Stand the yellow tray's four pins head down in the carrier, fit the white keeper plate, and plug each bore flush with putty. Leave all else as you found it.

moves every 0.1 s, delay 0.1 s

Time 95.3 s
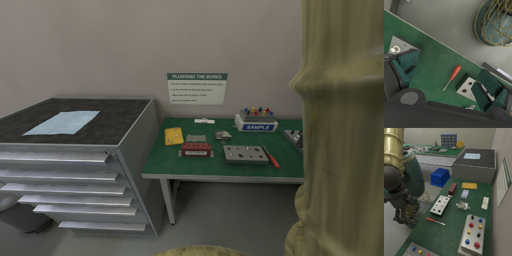C534 R612577336500600500403500477112e520460285

hold
Re505497495
Re513492487
Re518490482
Re516491483
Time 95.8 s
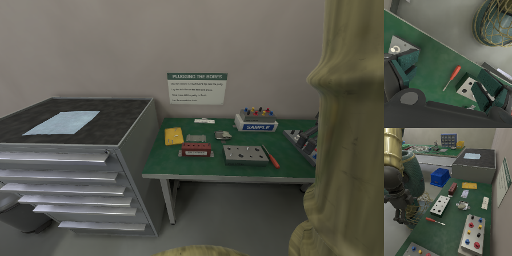C534 R612577337500600501403500477112e525457280

hold
hold
hold
B500500503
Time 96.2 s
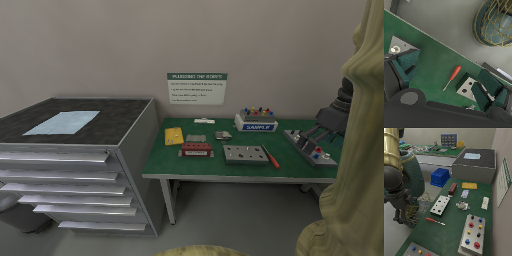C534 R612577336500600501403500477112e527456278

B500500511
B500500523
R498499501 B500500535
B500500546
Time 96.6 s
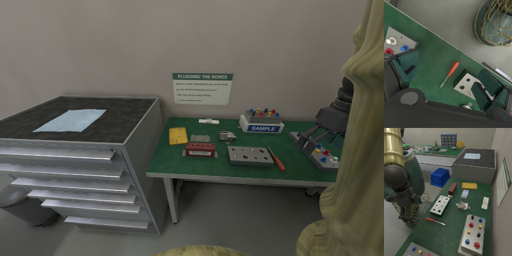C534 R612577337500600501403500477112e527456278

B500500556
R499500500 B500500564
B500500569
R499500500 B500500573
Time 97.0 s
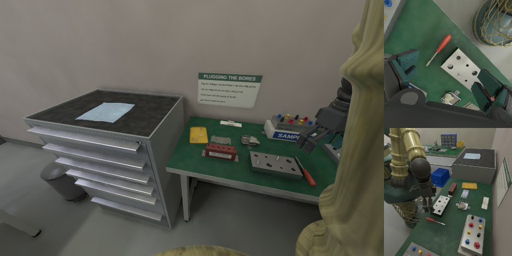C534 R612577337500600500403500477112e527456278

B500500576
B500500577
R499499500 B500500575
B500500571
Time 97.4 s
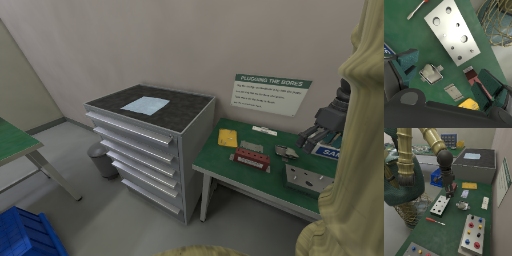C534 R611577337500600500403500477112e527456278

B500500565
B500500558
B500500548
R501500499 B500500539
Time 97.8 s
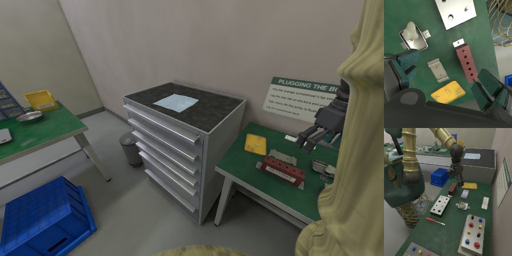C534 R611577337500600500403500477112e526456278

B500500527
R501500499 B500500515
R501500498 B498500502
B492500489
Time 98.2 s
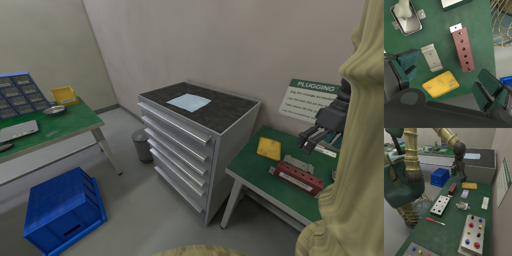C534 R612577336500600500403500477112e527456278

B482500474
R501499498 B472501460
B463502447
R502499498 B456503439
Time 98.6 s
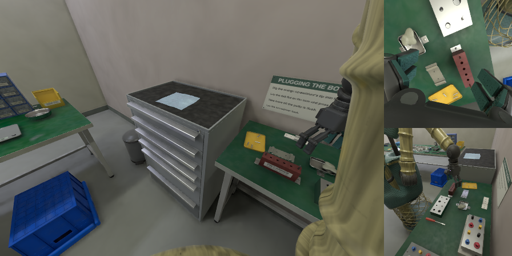C534 R612577336500600500403500477112e527456278

R501499498 B450503434
B446503430
B445504427
B447504427
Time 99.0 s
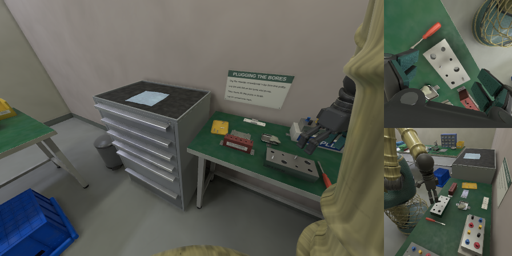C534 R612577336500600501403500477112e527456278

B450503433
B455503441
B461502448
B469502460
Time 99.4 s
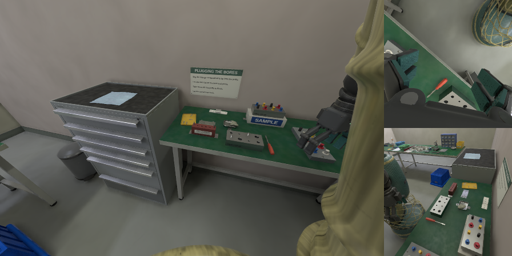C534 R612577336500600501403500477112e527456278

R498500502 B479501473
B490501488
R497500503
hold
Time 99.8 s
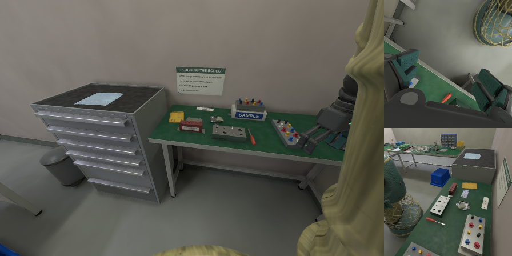C534 R612577336500600501403500477112e527456278

hold
hold
hold
hold
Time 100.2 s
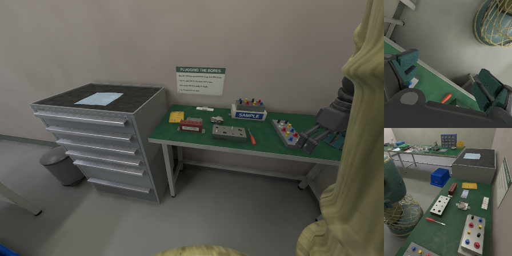C534 R612577336500600501403500477112e527456278

B500500500
R499500502
R497500506499500500500e501500503
R495501513498500500500e503501505
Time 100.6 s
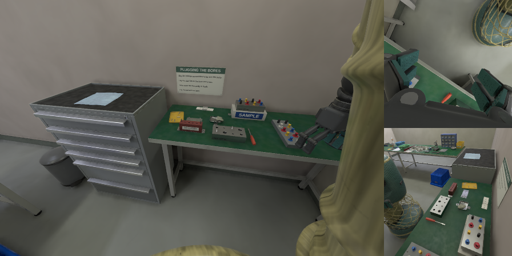C534 R611577338500600500403500477112e527456279

R493502519497500499500e504502508
R489503524496501499500e505502511
R485503529495501499500e506502513
R482505534495500498500e508503515
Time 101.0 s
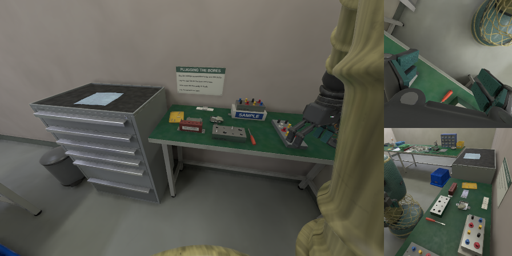C534 R606578348502600494402500478112e529457284

R478506539495500498500e509504516
R472507544496501498500e510504518
R466508547496501497500e510505520
R460508549496501497500e511506521
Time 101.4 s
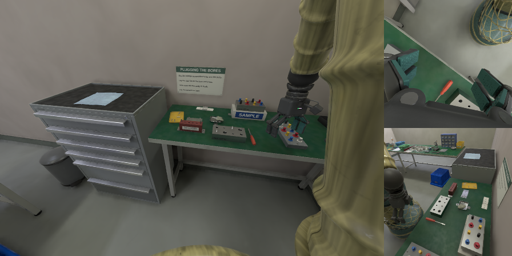C534 R594581367506599486402503479112e532460292

R454508550497502497500e512507521
R449508550498502497500e513507522
R444507550500502497500e514507522
R439506548501503498500e514508522
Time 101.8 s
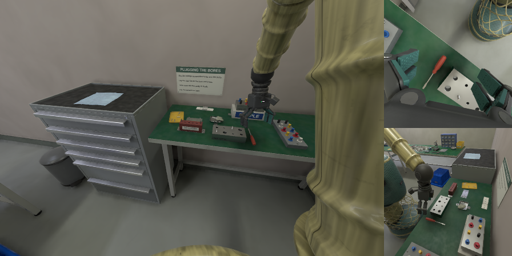C534 R572584388511598482402508482112e536463302

R436503545502504499500e514509521
R433500542503504499500e514509520
R432497538504505500500e514509519
R433493534505506501500e514509518
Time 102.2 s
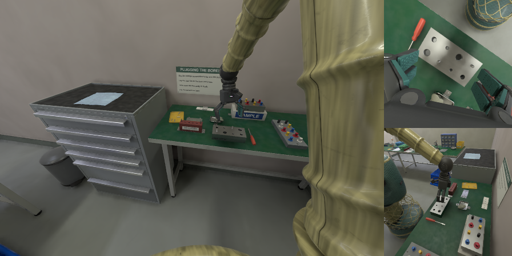C534 R547585404513598484401511487112e539466309

R435489530506506502500e514509517
R438486526506506502500e514509516
R442484523506507503500e513509516
R448482520506507504500e512508514
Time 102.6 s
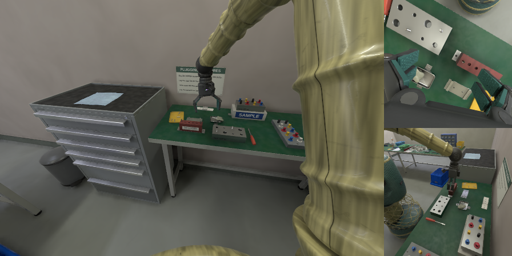C534 R519579417510599490401510498112e543471318

R454481516505507504500e512508512
R460481512505507504500e510507511
R466483510504506504500e509506509
R473485508503505504500e508505508
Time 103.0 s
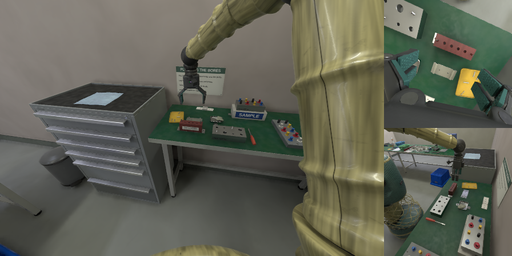C534 R498570424504600497401504510112e548475324

R480487507502504504500e506504506
R486490505502504503500e505503504
R491494502e504502502
hold
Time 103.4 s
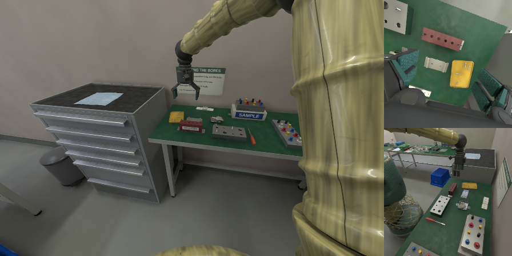C534 R491566426500600500401500515112e549476326

hold
hold
hold
R495504505
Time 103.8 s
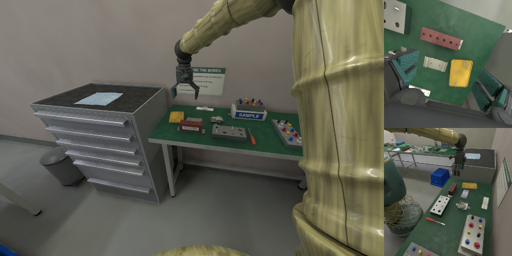C534 R491566426500600500401500515112e550477326

R490509510
R484517516
R479522521
R475529525
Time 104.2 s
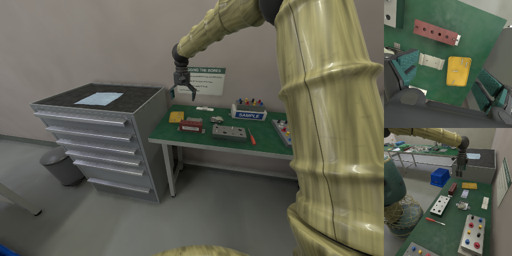C534 R485572432500600499401500515112e543483333

R473535528
R474540526
R478541522
R484539515502500501500e488526519
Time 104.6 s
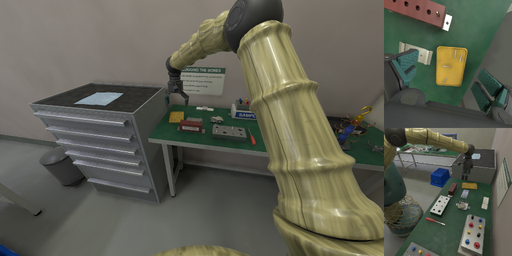C534 R474589443500600499401501515112e532497345

R491534509e494519514
R496524504e496511508
R497516502e497507505
R498508500e499503503
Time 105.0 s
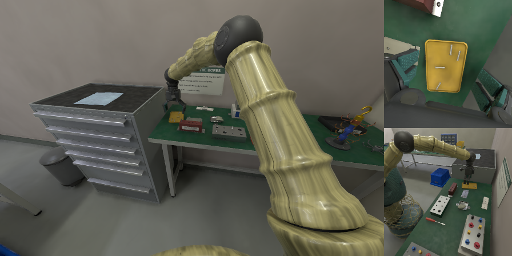C534 R471600446500600500401500515112e530503348

R500502500
hold
hold
hold
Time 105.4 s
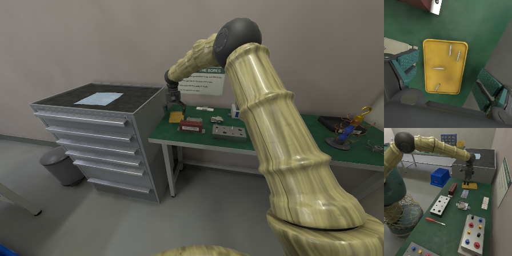C534 R471601446500600501401500515112e530504349

hold
Re506502503
Re517506508
R500500500e525511513
R500500500e527513514
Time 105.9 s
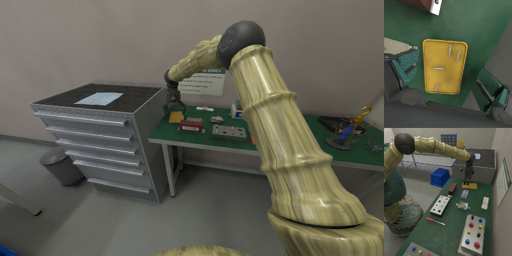C534 R471601446500600501401500515112e536506352

Re526515514
Re525516513
Re525519514
R499499499e524520513
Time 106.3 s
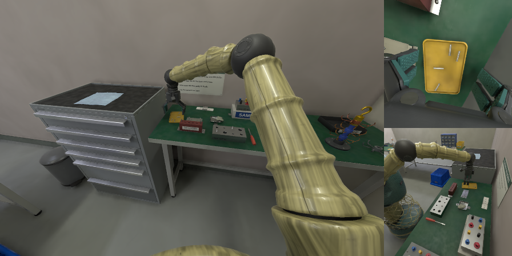C534 R471601446500600501401500516112e547513358

Re522521513
Re520523513
Re519524513
Re513518509
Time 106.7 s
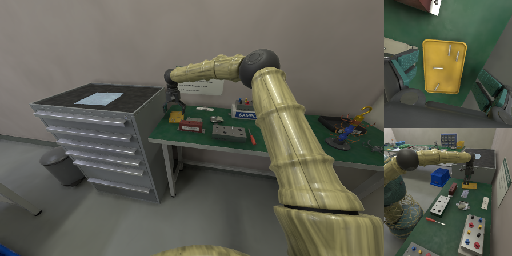C534 R471601446500600501401500516112e556523364

R500500500
hold
hold
hold
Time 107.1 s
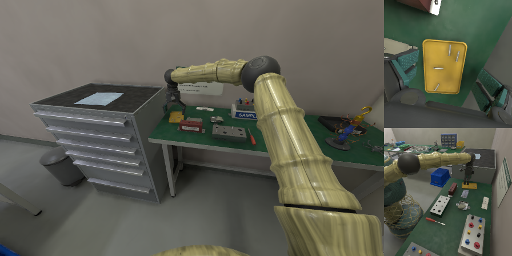C534 R471601446500600501401500516112e557525365

R501499507500501500460
R502499513499503500460
R502500512499503500460
R502501508500503500460
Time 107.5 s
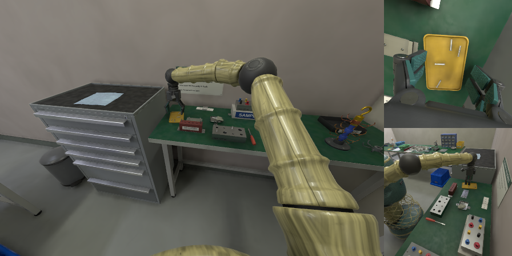C534 R472601450500600499402500519069e555526365

R501499506500502500460
R501499505500502500469
R501501505
R502500507500502500500
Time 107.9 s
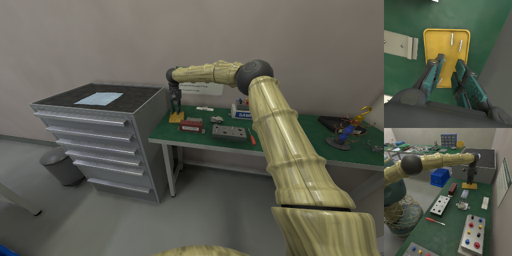C534 R472601453500600499402500522026e553528366

R503502512499505500500
R503505516499508500500
R503509515499509500500
R502511510499509500500
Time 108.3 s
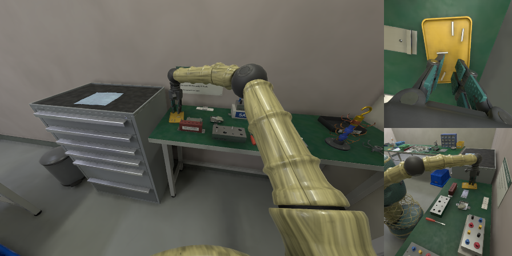C534 R474603458499600498405500530026e550530367

R501507505499507500500
Re501505502
hold
hold
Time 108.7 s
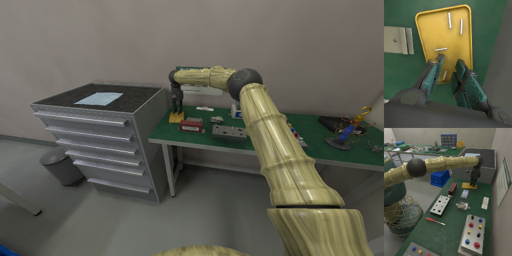C534 R474605460499600497407500537026e548535369

R500500500500500500490
R500502500
R500504500
R500505499
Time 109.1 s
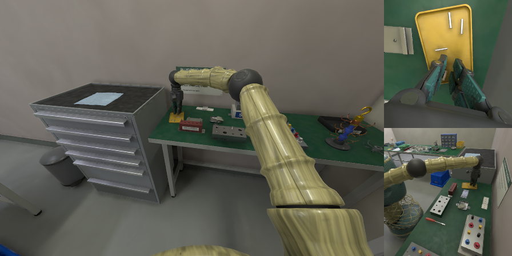C534 R474606460499600496407500537016e548535369

R500505499
R500505500501499500500
R500505500
R500504500500500500500
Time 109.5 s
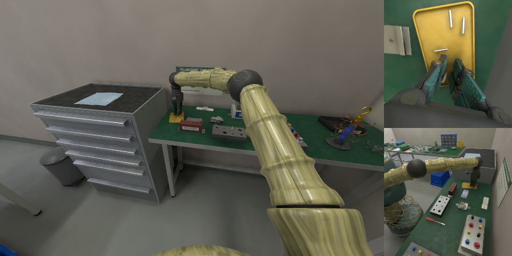C534 R474609460499600497407500537016e549535369

R500502500
hold
R500502500500500500484
hold
hold
